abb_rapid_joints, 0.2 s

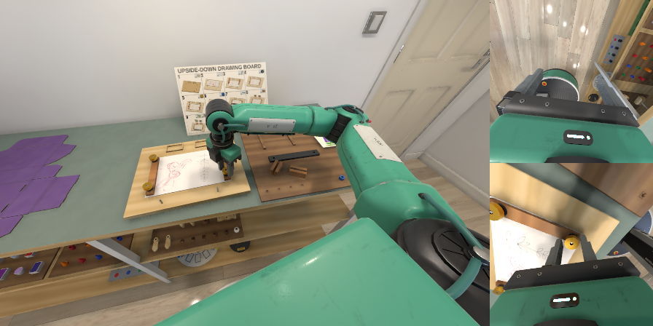R joints 82 37 -79 115 -93 98 -38, 505 -120 59, 1 0 -100, -90 -43 -1, 35. L joints 98 130 -93 128 -91 95 -103, 200 603 44, 0 -1 -100, 98 -19 0, 110. Torso joints 494. Base. Head -23 46. Camera 127 -30 487, 64 -28 -72, -39 -92 0
T_ROB_R: MoveAbsJ [82.3,36.7,-78.7,114.6,-93.5,98.4,-38.3], vmax, fine, tool0;
T_ROB_R: g_MoveTo 35.5;
T_ROB_L: MoveAbsJ [97.6,130.0,-93.1,127.6,-91.5,95.1,-103.2], vmax, fine, tool0;
T_ROB_L: g_MoveTo 110.0;
Set_torso [494.1];
Set_base [0.0,0.0,0.0];
Set_head [-23.1,45.7];

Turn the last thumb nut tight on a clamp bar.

T_ROB_R: MoveAbsJ [82.5,36.8,-78.9,114.6,-93.2,98.1,-67.7], vmax, fine, tool0;
T_ROB_L: MoveAbsJ [97.6,130.1,-93.2,127.6,-91.5,95.0,-103.2], vmax, fine, tool0;
